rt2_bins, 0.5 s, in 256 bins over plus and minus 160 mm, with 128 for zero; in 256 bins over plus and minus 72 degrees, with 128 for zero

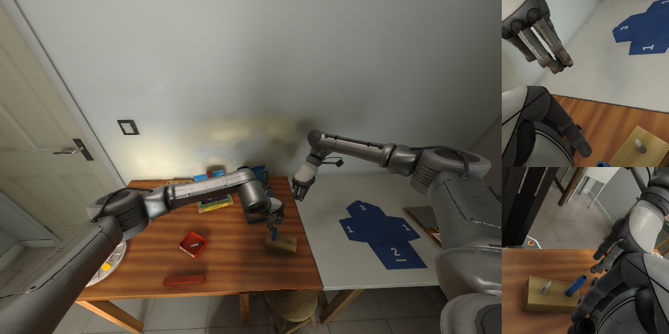R 602 -334 198, 0 0 -100, -51 86 0, 14, tips 16 35 134, 26 65 135, 7 64 135, -11 46 60. L 514 -187 160, -9 -2 -100, -65 75 5, 11, tips 15 -31 134, 16 -70 135, 7 -47 80, -11 -43 71. Base. Camera 143 -20 727, 79 -16 -59, -19 -98 0

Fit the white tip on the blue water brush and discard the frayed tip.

0 128 128 128 128 128 128 255 128 127 128 128 128 128 128 128 128 128 128 128 116 85 89 123 130 112 227 128 128 128 128 128 128 128 128 128 128 128 128 128 128 128
